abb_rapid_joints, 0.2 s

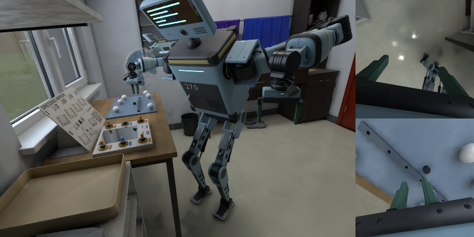R joints 121 137 -92 115 -92 89 -43, 122 -645 115, -1 -1 -100, 37 -93 1, 30. L joints 82 125 -55 141 -76 76 -134, 237 460 172, -1 1 -100, 41 -91 -1, 110. Torso joints 362. Base. Camera 928 646 474, -64 -66 -39, -69 72 -9
T_ROB_R: MoveAbsJ [121.0,136.8,-91.9,115.2,-92.0,89.2,-43.3], vmax, fine, tool0;
T_ROB_R: g_MoveTo 30.4;
T_ROB_L: MoveAbsJ [82.3,124.6,-55.3,141.2,-75.5,76.0,-134.5], vmax, fine, tool0;
T_ROB_L: g_MoveTo 110.0;
Set_torso [362.3];
Set_base [0.0,0.0,0.0];

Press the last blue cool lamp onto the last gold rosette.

T_ROB_R: MoveAbsJ [120.6,138.2,-92.1,106.8,-92.3,88.5,-53.1], vmax, fine, tool0;
T_ROB_L: MoveAbsJ [82.5,124.8,-54.8,141.2,-75.0,76.4,-134.6], vmax, fine, tool0;
Set_torso [359.3];
